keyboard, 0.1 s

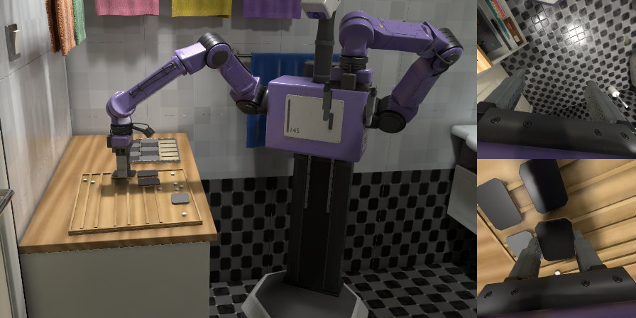R -351 535 1413, 0 100 -1, 5 -1 -100, 52. L 279 280 1147, 0 100 0, 92 0 -39, 94. Base. Camera 597, 1 33 95, 100 -3 0

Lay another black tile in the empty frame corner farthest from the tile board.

R> d3 r1 w23 x8
